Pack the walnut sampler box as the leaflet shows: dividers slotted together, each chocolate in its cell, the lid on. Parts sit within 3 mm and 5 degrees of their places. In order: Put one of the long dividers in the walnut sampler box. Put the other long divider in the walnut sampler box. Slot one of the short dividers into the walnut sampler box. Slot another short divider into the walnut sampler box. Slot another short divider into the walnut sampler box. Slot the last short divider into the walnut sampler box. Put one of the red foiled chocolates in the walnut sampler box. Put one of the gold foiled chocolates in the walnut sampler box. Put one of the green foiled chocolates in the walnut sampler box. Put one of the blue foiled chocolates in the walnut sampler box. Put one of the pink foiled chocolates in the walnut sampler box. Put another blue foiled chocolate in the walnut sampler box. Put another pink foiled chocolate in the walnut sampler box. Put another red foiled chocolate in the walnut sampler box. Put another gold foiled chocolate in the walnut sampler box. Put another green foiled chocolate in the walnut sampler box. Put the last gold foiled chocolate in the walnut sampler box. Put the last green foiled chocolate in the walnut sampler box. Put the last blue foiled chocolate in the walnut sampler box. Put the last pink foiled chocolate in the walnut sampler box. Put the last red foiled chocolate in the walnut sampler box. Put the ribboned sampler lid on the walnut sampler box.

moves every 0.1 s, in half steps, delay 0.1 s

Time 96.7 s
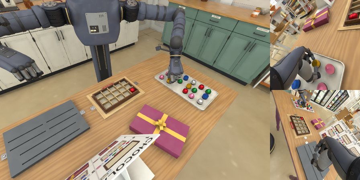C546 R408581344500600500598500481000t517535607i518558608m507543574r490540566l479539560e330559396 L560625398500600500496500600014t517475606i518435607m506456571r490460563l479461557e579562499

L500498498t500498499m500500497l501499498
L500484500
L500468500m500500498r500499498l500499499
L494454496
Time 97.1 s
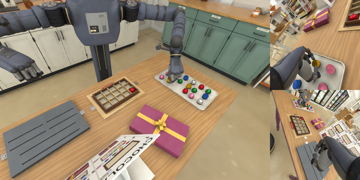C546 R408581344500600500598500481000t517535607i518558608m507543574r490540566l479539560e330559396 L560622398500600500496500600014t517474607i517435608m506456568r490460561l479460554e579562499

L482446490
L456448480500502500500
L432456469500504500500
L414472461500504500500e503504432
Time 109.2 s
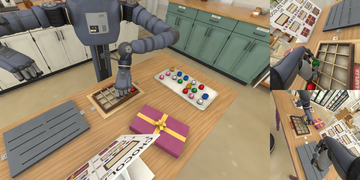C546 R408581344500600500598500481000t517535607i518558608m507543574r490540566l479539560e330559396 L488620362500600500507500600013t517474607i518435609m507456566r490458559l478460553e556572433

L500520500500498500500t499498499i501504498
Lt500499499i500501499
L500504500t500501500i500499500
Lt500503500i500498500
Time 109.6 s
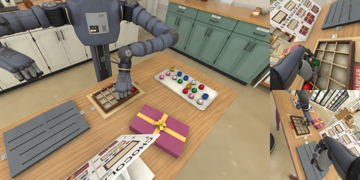C546 R408581344500600500598500481000t517535607i518558608m507543574r490540566l479539560e330559396 L488624362500600500506500600013t517474607i518435609m507456566r490458559l478460553e556574434

Lt500504501i500496500
Lt499504500i499494500m500500503r500500502l500500502
Lt499502499i499496499m500500505l500501504
Lm500500506
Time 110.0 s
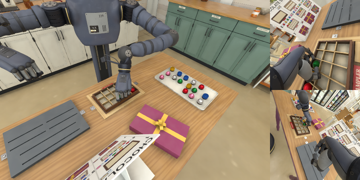C546 R408581344500600500598500481000t517535607i518558608m507543574r490540566l479539560e330559396 L488624362500600500506500600019t517477608i518431609m507456567r490458560l478460554e556574434

Lt500499499r500500502l501501504
Lm500500503l501500502
Lr500500502
Lr500500502l500500501
hold
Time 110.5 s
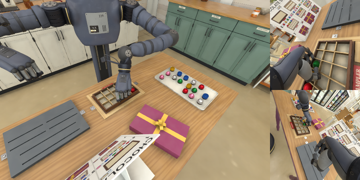C546 R408581344500600500598500481000t517535607i518558608m507543574r490540566l479539560e330559396 L488624362500600500506500600020t517477606i517429608m507457574r490458563l479461559e556574434

L500498502
L500488502r500501501
L502476500t500502501i500499500
L506468502
L512464508r500501501
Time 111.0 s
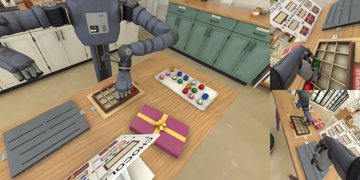C546 R408581344500600500598500481000t517535607i518558608m507543574r490540566l479539560e330559396 L488622362500600500506500600020t517477606i517428608m507457574r490459565l479461560e556573434

L532456522
L556454534
L578470547e557476572
L592490555e561484591
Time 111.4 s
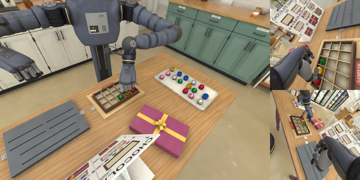C546 R408581344500600500598500481000t517535607i518558608m507543574r490540566l479539560e330559396 L495613366500600500506500600022t517479607i517428608m507457574r490460566l479461560e562569439

L597500559e557488602
L596500557e549484604
L596500557
L596500557
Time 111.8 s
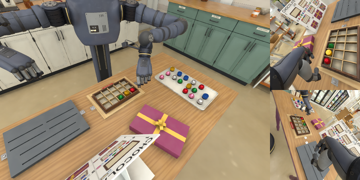C546 R408581344500600500598500481000t517535607i518558608m507543574r490540566l479539560e330559396 L515612378500600499506501600022t517479607i517428608m507457574r490460566l479461560e574566460

L597500559
L599500559
L597500559
L596500557
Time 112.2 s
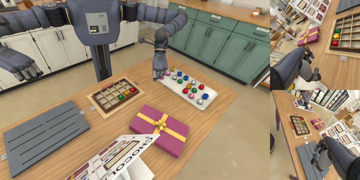C546 R408581344500600500598500481000t517535607i518558608m507543574r490540566l479539560e330559396 L535612390500600499506501600022t517479607i517428608m507457574r490460566l479461560e579562484

L596500557
L596500557
L598500557
L596502557
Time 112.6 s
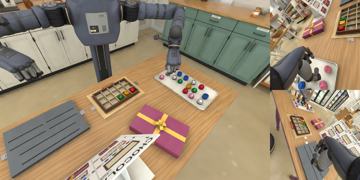C546 R408581344500600500598500481000t517535607i518558608m507543574r490540566l479539560e330559396 L556612403500600500506500600022t517479607i517428608m507457574r490460566l479461560e578558504

L590516555
L582528549
L558536535
L534534520
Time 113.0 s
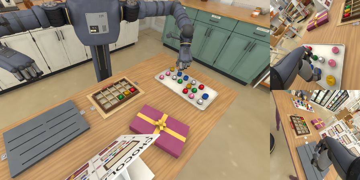C546 R408581344500600500598500481000t517535607i518558608m507543574r490540566l479539560e330559396 L575615414500600500506500600022t517479607i517428608m507457574r490460566l479461560e574555517

L514522508
L504508502
hold
hold
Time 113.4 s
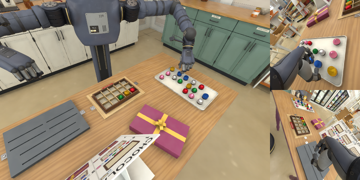C546 R408581344500600500598500481000t517535607i518558608m507543574r490540566l479539560e330559396 L580619417500600500506500600022t517479607i517428608m507457574r490460566l479461560e574554518

hold
L500510498
L502520494t500495500i500504500
L502526496i501505500
L502524500i501505500
